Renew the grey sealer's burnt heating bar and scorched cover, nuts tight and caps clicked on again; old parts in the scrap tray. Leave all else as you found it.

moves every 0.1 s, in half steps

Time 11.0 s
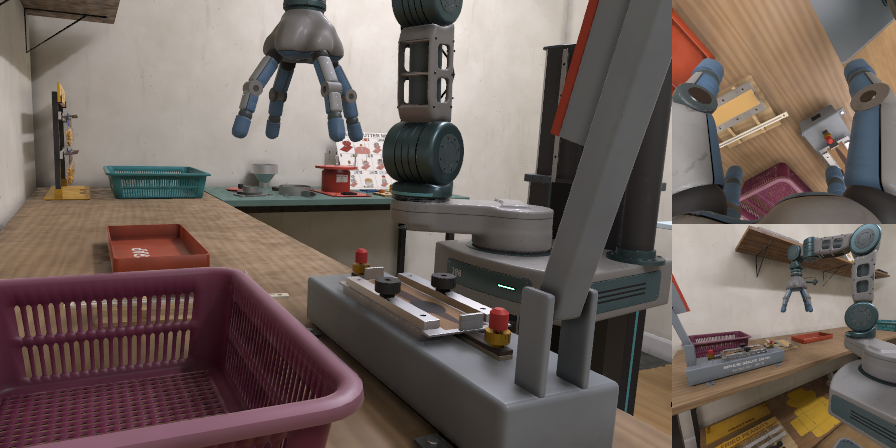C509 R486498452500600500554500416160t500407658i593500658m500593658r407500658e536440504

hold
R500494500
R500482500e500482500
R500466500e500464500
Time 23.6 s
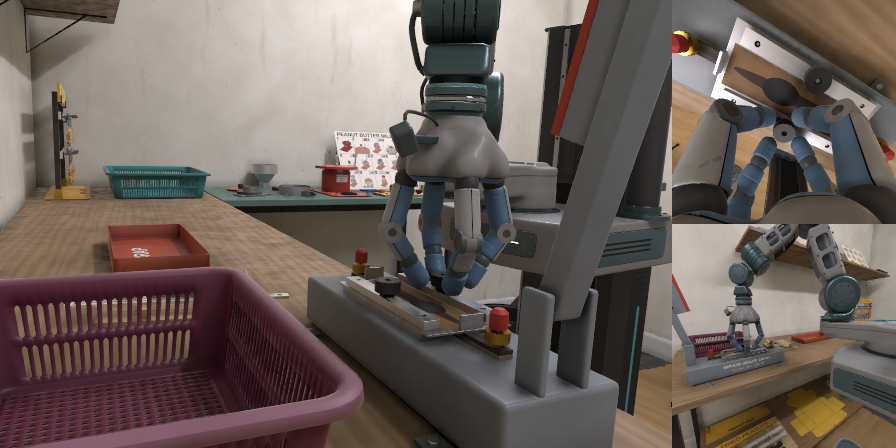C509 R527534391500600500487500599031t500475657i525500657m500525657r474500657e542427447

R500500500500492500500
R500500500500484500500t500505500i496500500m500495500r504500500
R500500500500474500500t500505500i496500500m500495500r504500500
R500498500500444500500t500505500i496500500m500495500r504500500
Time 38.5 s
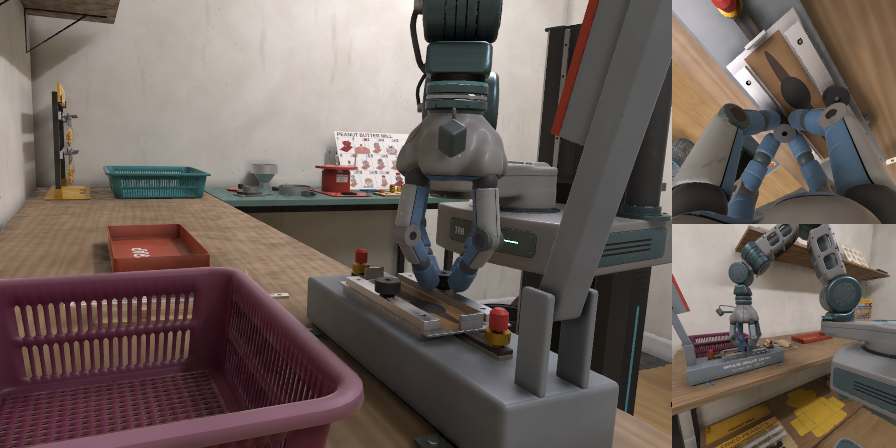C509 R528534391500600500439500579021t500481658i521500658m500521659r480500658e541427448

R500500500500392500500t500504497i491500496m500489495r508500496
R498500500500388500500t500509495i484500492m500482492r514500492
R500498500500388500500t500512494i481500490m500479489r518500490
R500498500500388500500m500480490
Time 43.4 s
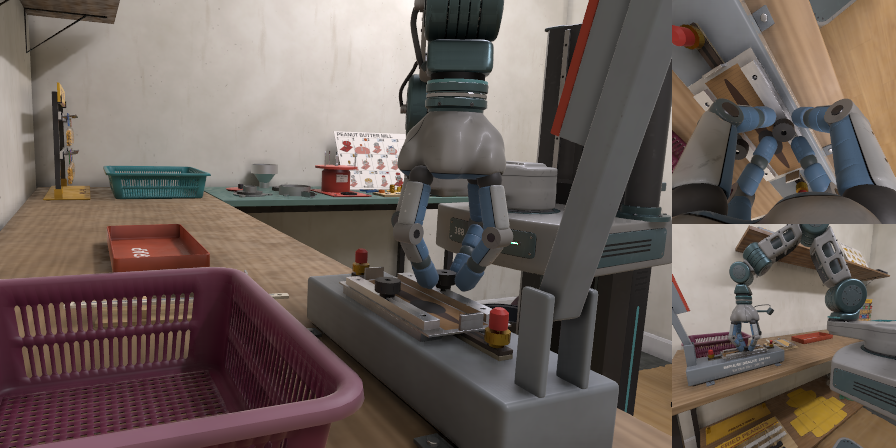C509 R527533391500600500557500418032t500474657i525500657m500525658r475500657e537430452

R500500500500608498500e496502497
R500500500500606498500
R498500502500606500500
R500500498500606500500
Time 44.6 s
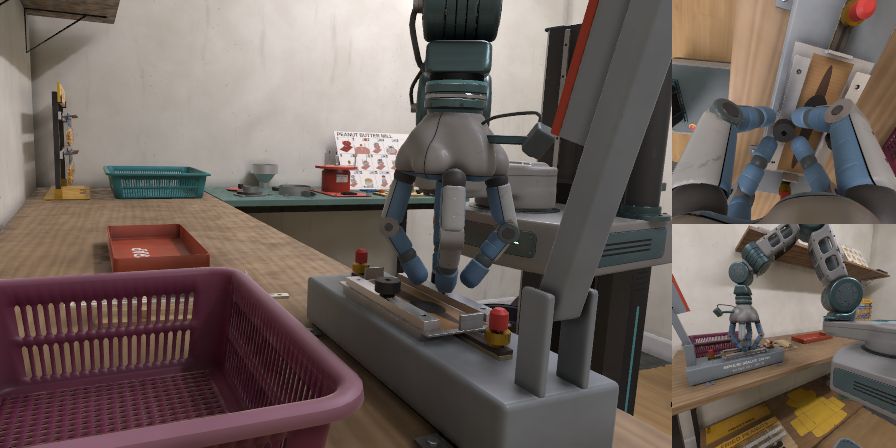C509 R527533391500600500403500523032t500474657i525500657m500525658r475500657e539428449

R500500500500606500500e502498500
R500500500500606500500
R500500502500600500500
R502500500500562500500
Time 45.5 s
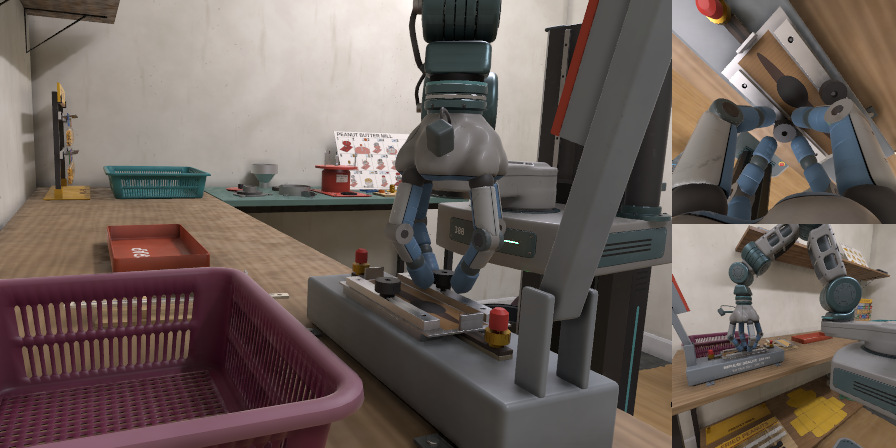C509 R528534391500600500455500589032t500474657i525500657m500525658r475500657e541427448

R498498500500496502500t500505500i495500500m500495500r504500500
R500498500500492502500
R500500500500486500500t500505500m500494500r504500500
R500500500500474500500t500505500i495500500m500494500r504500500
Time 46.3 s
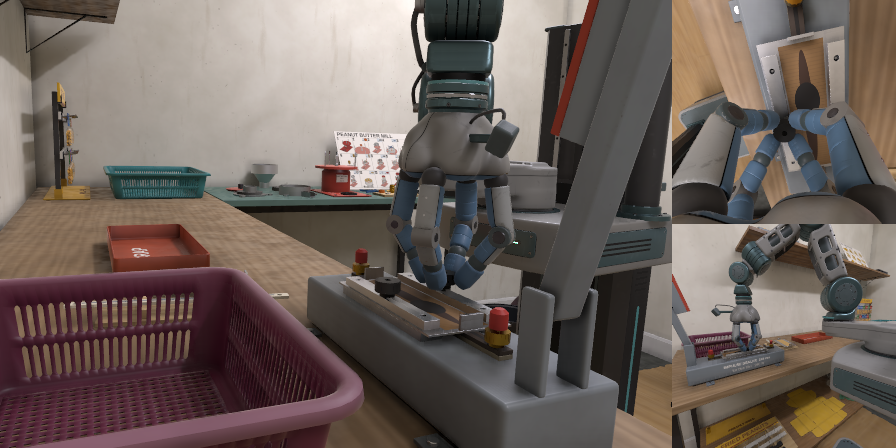C509 R527534391500600500411500545021t500480657i520500657m500520658r480500657e540427449

R500500500500396498500t500511495i482500491m500480490r517500491
R500500500500396498500m500481490
R500498500500396500500
R500498500500396500500
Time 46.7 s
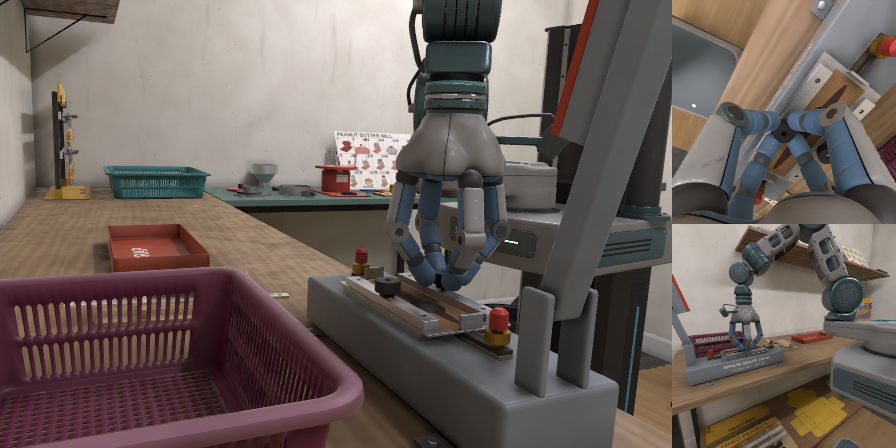C509 R527534391500600500405500470019t500481656i519500657m500519657r481500656e538428450

R500498500500394500500
R500498500500394500500
R500500500500396500500
R500500500500396500500
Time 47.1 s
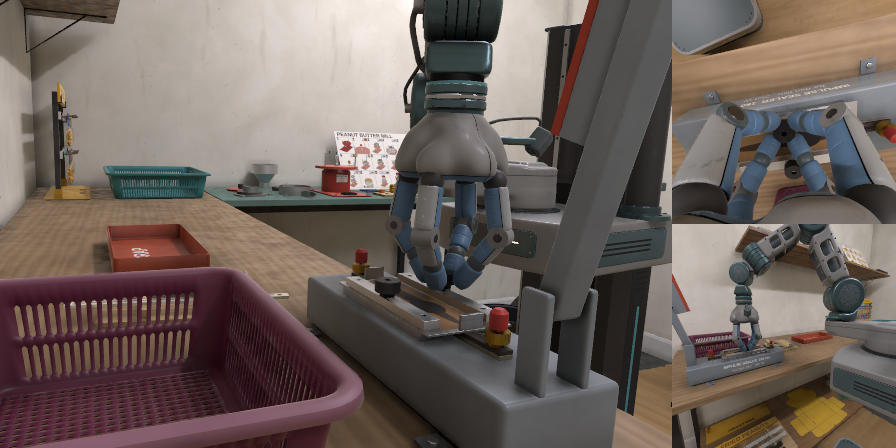C509 R527534391500600500454500411019t500481656i519500657m500519657r481500656e537429450

R500498500500396500500
R500498500500396500500
R500500500500396500500
R500500500500394500500e493508505
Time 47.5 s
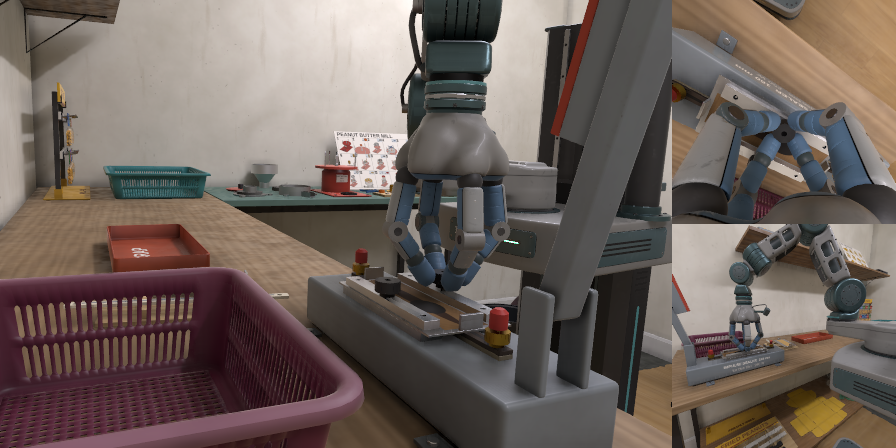C509 R527534391500600500530500405019t500481656i519500657m500519657r481500656e537429451

R500500500500394500500
R500500500500396500500
R502500500500396500500
R500500500500396500500
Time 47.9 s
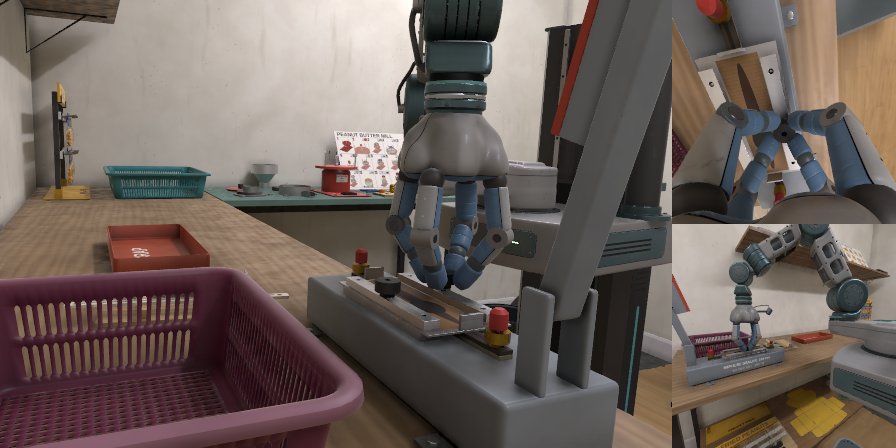C509 R527534391500600500589500454019t500481656i519500657m500519657r481500656e536431452

R500500500500396500500
R500498500500396502500
R500498500500394502500
R500498500500394500500
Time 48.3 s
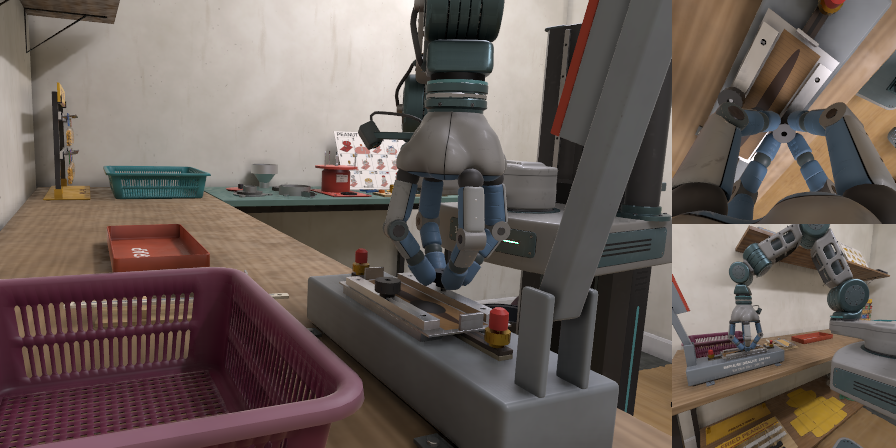C509 R527533391500600500595500530019t500481656i519500657m500519657r481500656e536431452

R500498500500396500500
R500496500500404500500
R500496500500440500500
R500498500500478500500
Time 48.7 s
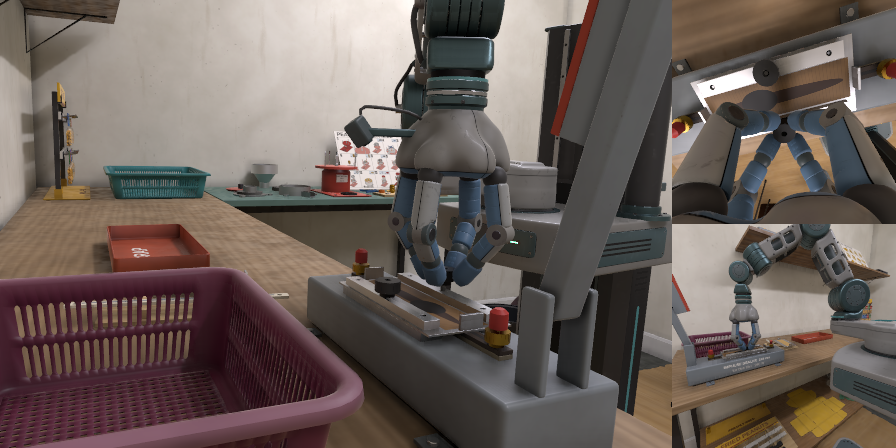C509 R527533391500600500558500581019t500481656i519500657m500519657r481500656e535432453

hold
hold
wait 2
R500502500
hold
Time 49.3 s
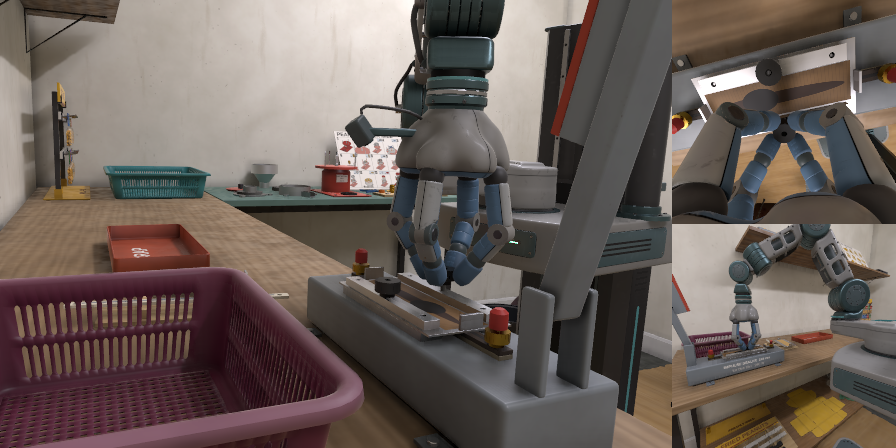C509 R527533391500600500557500582019t500481656i519500657m500519657r481500656e535432453

hold
hold
R500486502500504500500
R497470507500514500500
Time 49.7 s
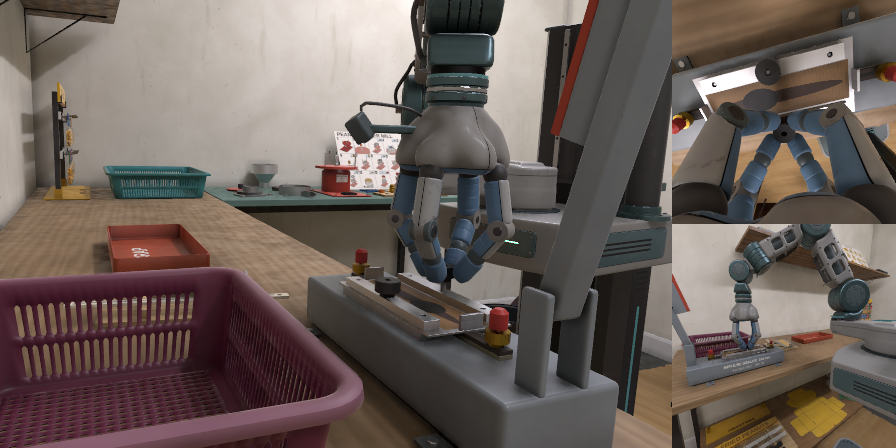C509 R527531391500600500559500581019t500481656i519500657m500519657r481500656e535431453

R486466530500538500500
R473472556500562500500
R463482576500582500500
R456490589500592500500
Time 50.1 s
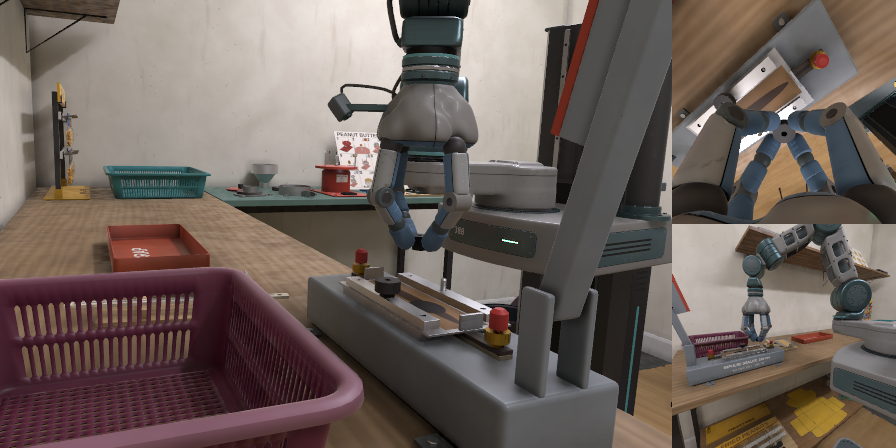C509 R521526404500600500591500542019t500481656i519500657m500519657r481500656e534427464

R454498593500596500500
R453500595500598498500
R453502595500598498500
R453502595502596500500
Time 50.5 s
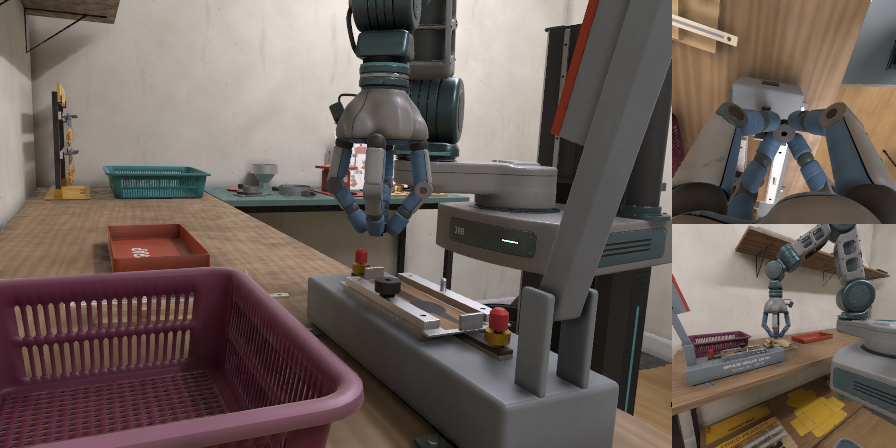C509 R511526425500600499596500471019t500481656i519500657m500519657r481500656e533423481

R453500595502596500500e497496567
R454502593502598500500
R453508595500598498500
R456518589500596498500
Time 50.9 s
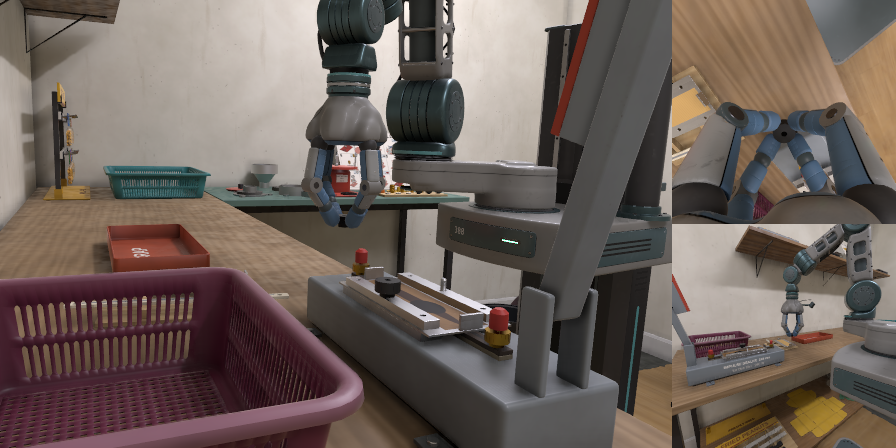C509 R501527445500600499552499414019t500481656i519500657m500519657r481500656e533422495

R463542576502596500500
R470568561502596500500
R481584537502594500500
R490588519500586500500e453518458
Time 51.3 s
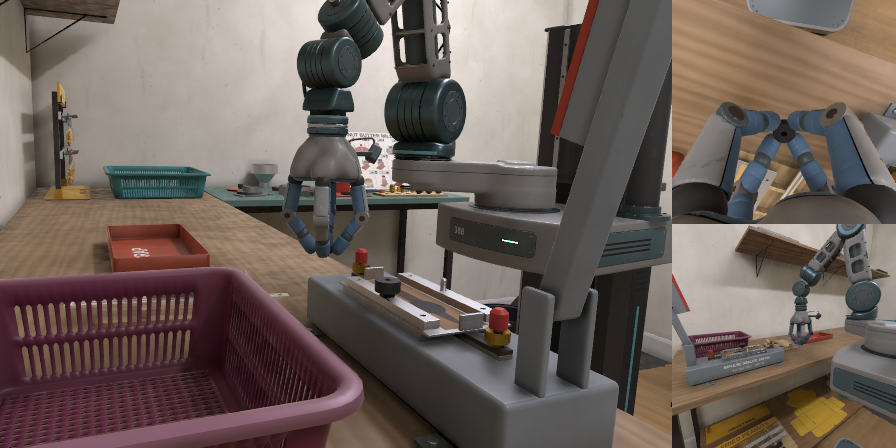C509 R495542456501600500484500401019t500481656i519500657m500519657r481500656e528423494

R499574506500558502500e459522461
R500552502500528502500
R500534498500510500500
R500522498
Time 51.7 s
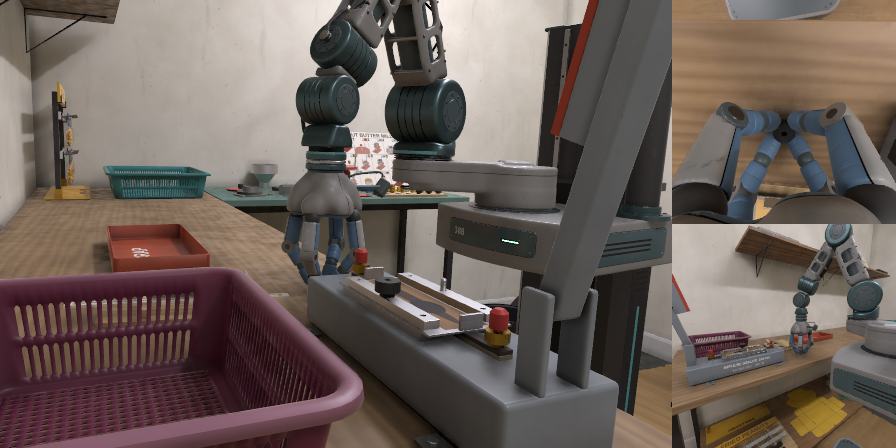C509 R495553457500600500464500407018t500481656i519500657m500519657r481500656e521427486

R500510500
hold
hold
Rt500505498i491500496m500490496r508500496
Rt500499500i499500500m500499500r500500499
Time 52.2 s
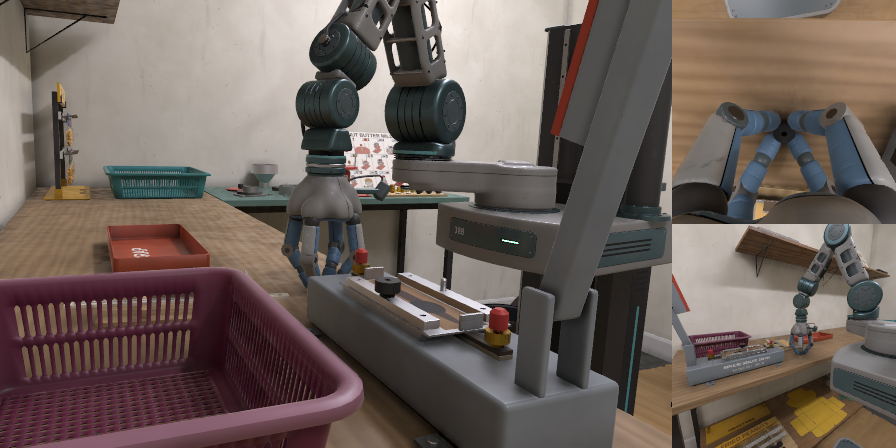C509 R495554457500600500464500407019t500481657i519500657m500519657r481500656e520428485

Rt500498500i502500500m500502500r498500500
Rt500496500i504500500m500504500r496500500
Rt500494500i507500499m500508499r493500500
Rt500493501i507500500
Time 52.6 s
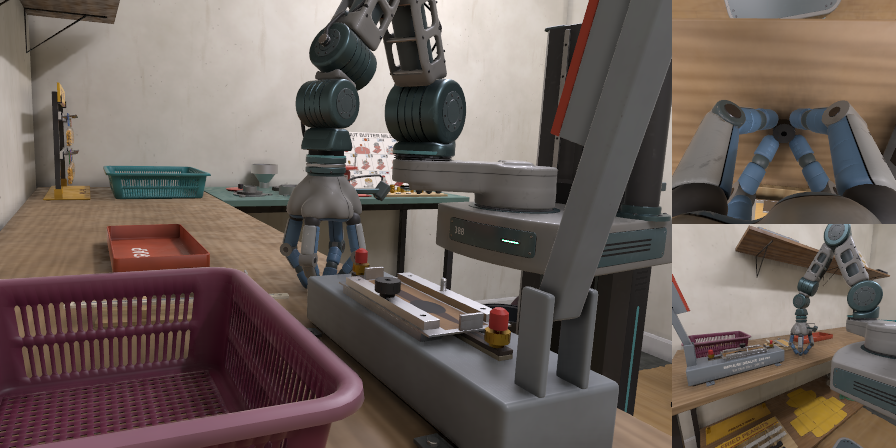C509 R495554457500600500464500407028t500477657i523500657m500523658r477500657e520428485

Rt500496501r496500501
Rm500502500
R500490500r499500501
R500476500500504500500
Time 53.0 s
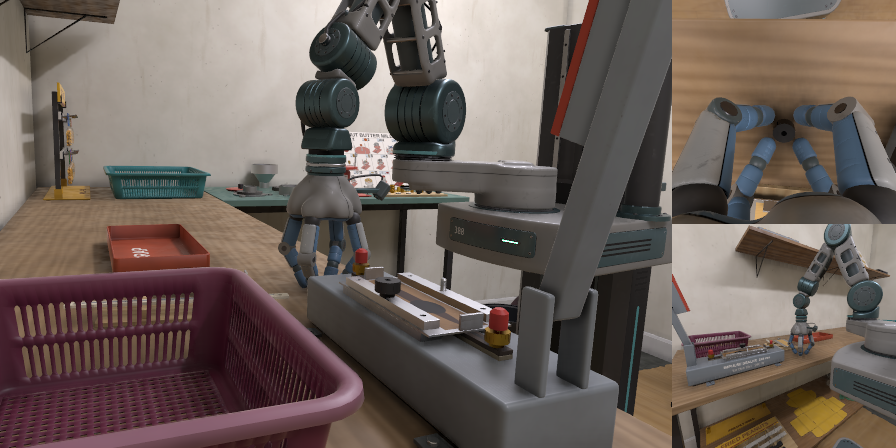C509 R495553456500600500464500407036t500472658i528500657m500528657r472500657e521427486

R500458500500518500500
R500440498500540500500
R502424490500564500500
R504412478500580500500
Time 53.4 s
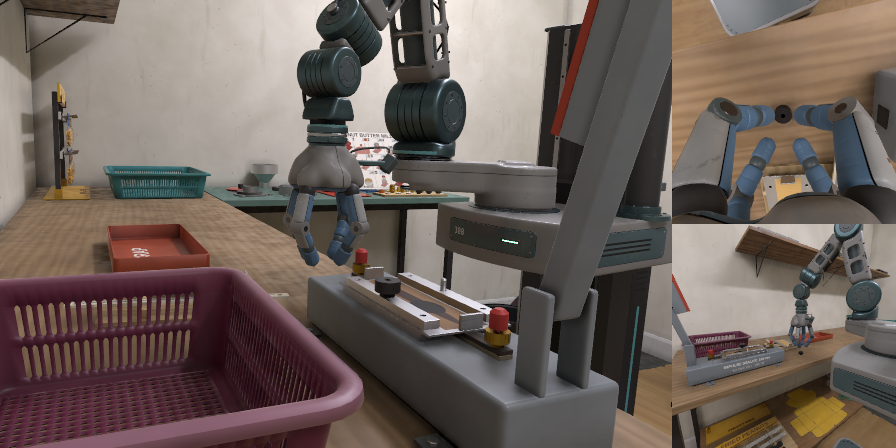C509 R495541456500600500439500421036t500472658i528500657m500528657r472500658e528423493

R510418457500586500500
R518438430500588500500
R521462410500590498500
R524482399500590498500
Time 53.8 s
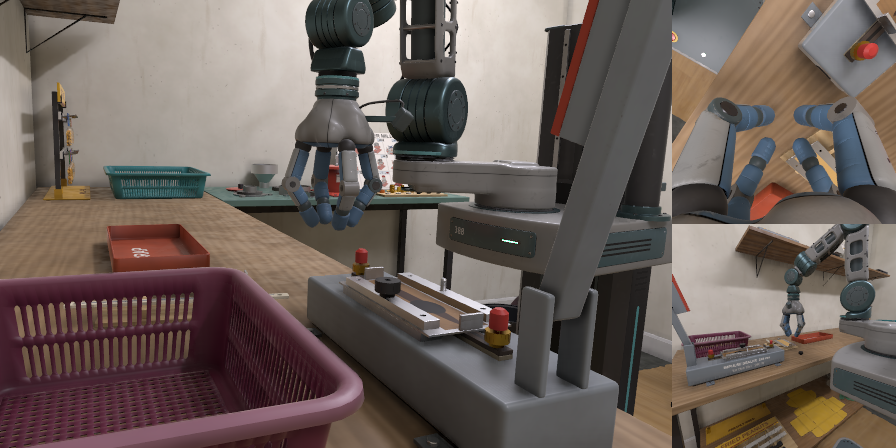C509 R499527442500600500403500474036t500472658i528500657m500528657r472500658e534422491

R524494397500588500500
R524500397500588500500
R524502399500590500500e493510421
R524500399500590500500e495512422
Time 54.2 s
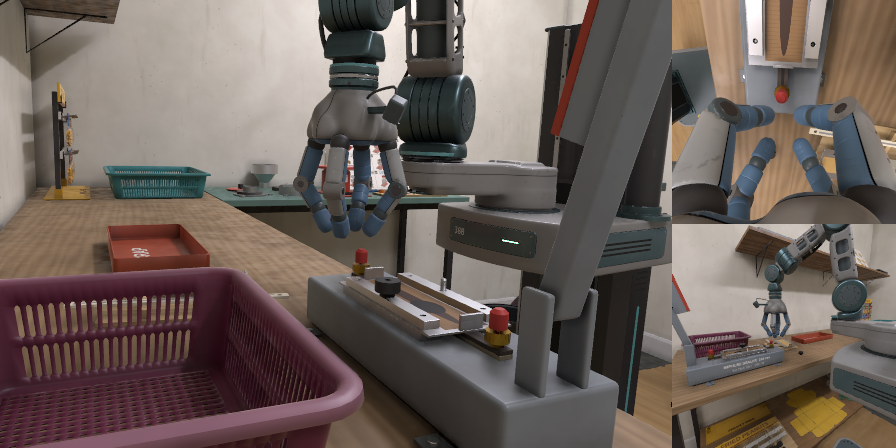C509 R503526423500600500405500532036t500472658i528500657m500528657r472500658e533423474

R526500399498588500500
R526500397498588502500
R523500401500588502500
R522500405500584502500
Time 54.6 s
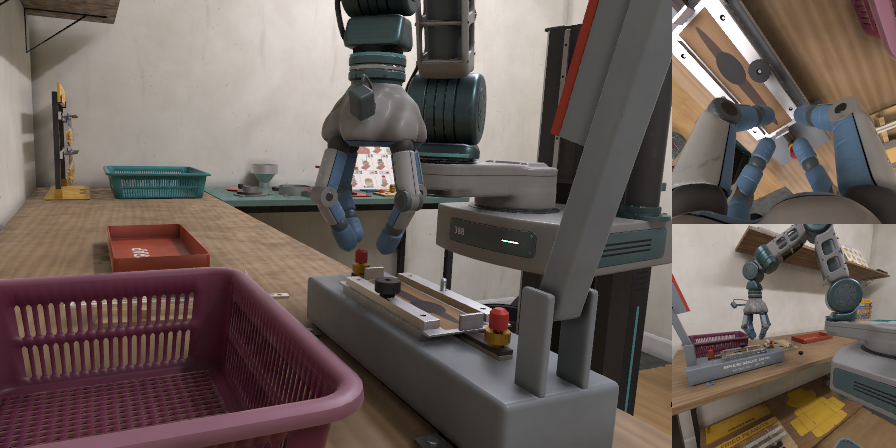C509 R509526398500600501452499588036t500472658i528500657m500528657r472500658e534426456

R519500420498572502500
R513500441498554500500
R507500465498532500500
R503500484
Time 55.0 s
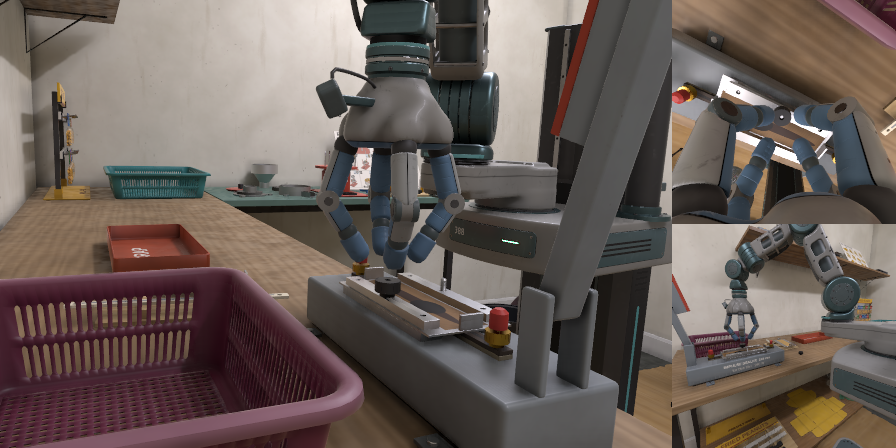C509 R512527385500600500491500600036t500472658i528500657m500528657r472500658e535429445

hold
R500500502500500500500
hold
hold
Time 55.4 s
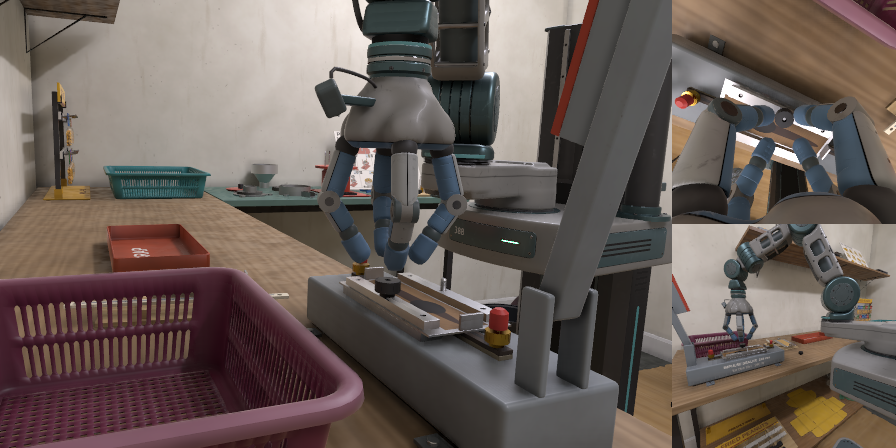C509 R512527384500600500492500600036t500472658i528500657m500528657r472500658e536429444

R500512502500516500500i499500500m500499500r501500500
R500524502500530500500
R500528500500526500500
R500522500
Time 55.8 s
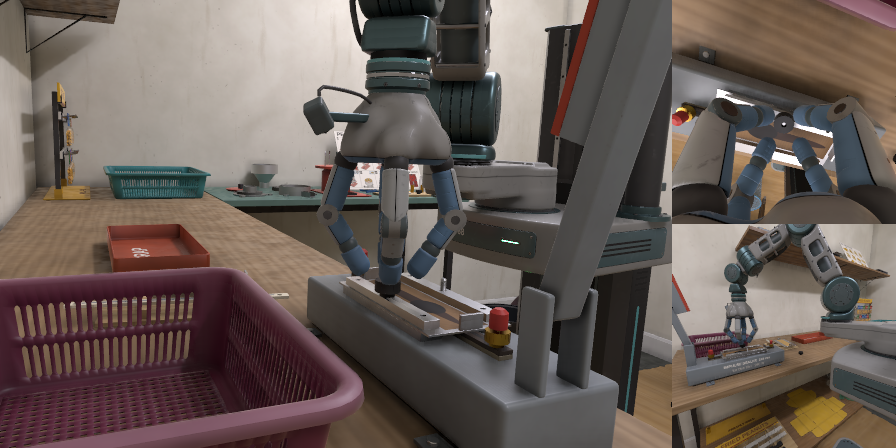C509 R512531384500600500508500600036t500472658i528500657m500527657r473500658e535430443

R500518500500504502500
R500516500
R502510500
R500504500
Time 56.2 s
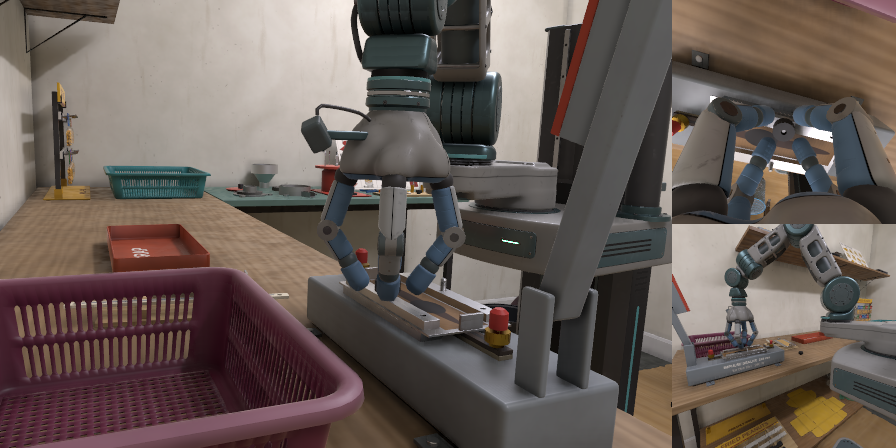C509 R512534384500600500510500600036t500472658i527500657m500527657r473500658e535431441

hold
hold
R500498500500496500500t500506500i496500500m500496500r505500500
R500498500500490500500
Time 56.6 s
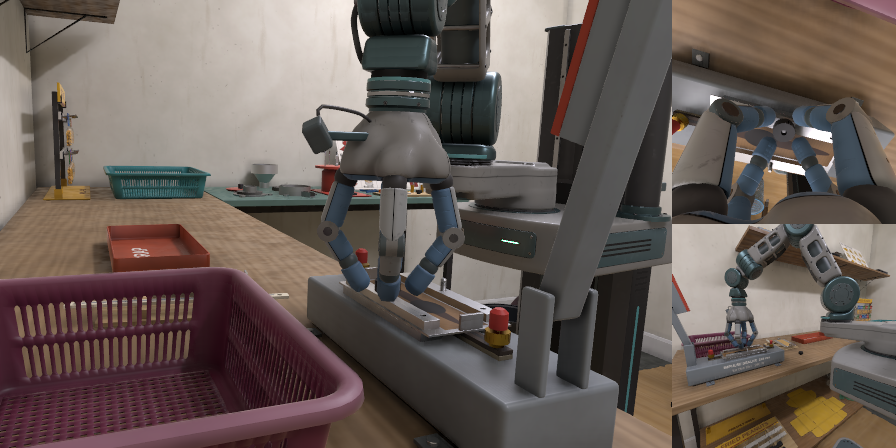C509 R512534384500600500508500600034t500474658i527500657m500527657r474500658e535431441

R500500500500484500500t500506500i496500500m500496500r505500500
R500500500500474498500t500506500i496500500m500496500r506500500
R500500500500442498500t500506500i496500500m500496500r505500500
R500500500500410500500t500506499i496500500m500496500r506500499
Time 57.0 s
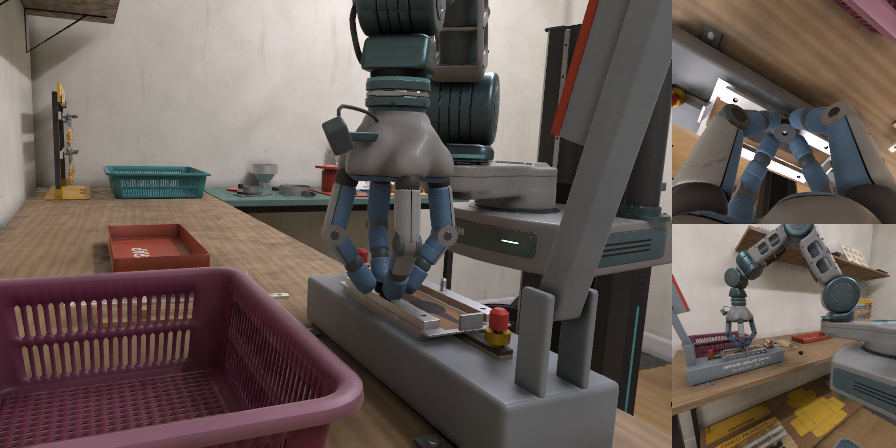C509 R512534384500600500483500599021t500481658i522500657m500522657r480500658e534431441

R500500502500396500500t500500499i496500500m500501500r501500499
R500500502500394500500t500502499i499500500m500499500r502500499
R498500502500392500500t500507497i493500497m500492497r509500496
R500500502500392500500t500512495i487500494m500485494r516500493e488508510
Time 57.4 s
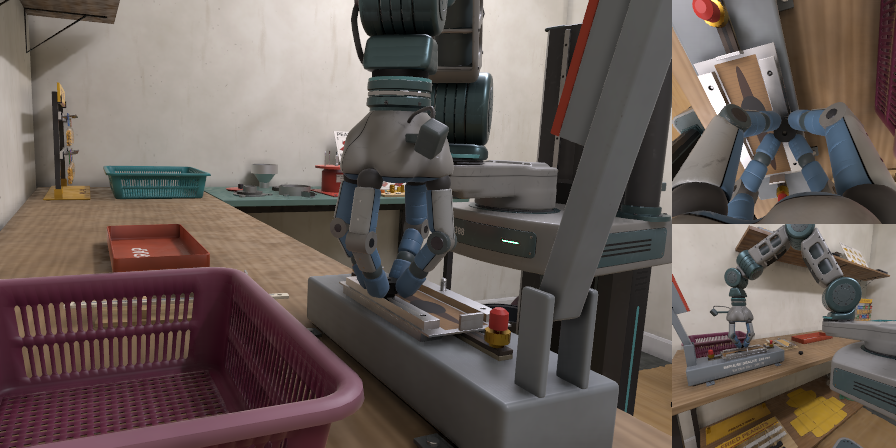C509 R513534384500600500413499549019t500482658i520500657m500521657r481500658e533432442

R498500502500392500500t500514493i483500491m500481491r520500490
R498500502500392498500
R498500500500392500500m500483491
R498498500500392500500
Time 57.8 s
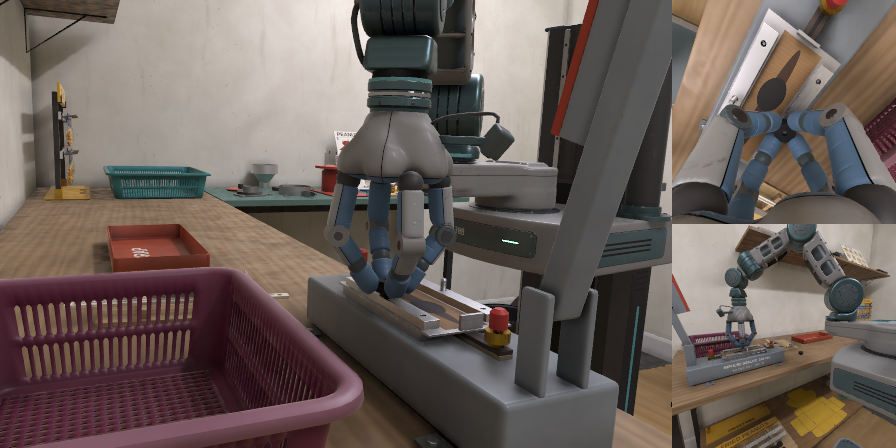C509 R513534384500600500402500480017t500483657i519500657m500520657r482500658e532433444

R498498500500392500500
R498498500500392500500
R498498498500392500500
R498498498500392500500
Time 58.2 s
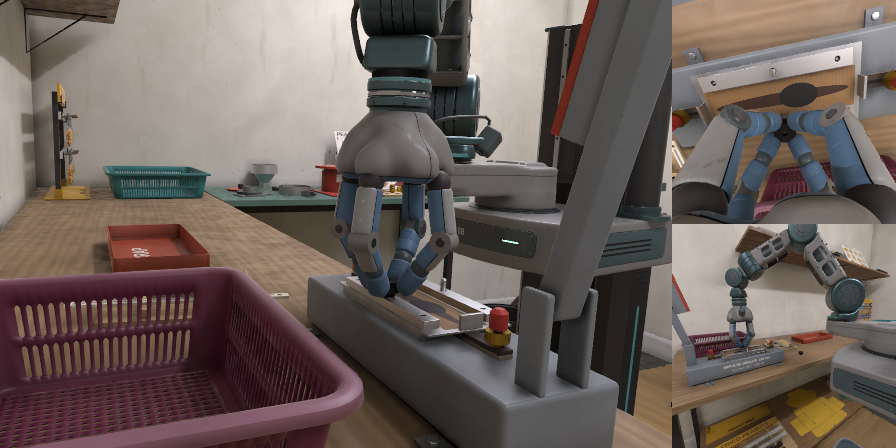C509 R512534384500600500447500415017t500483657i519500657m500520657r482500658e531434445

R498498498500392500500
R498498498500392498500
R500498498500392500500
R500498498498392500500
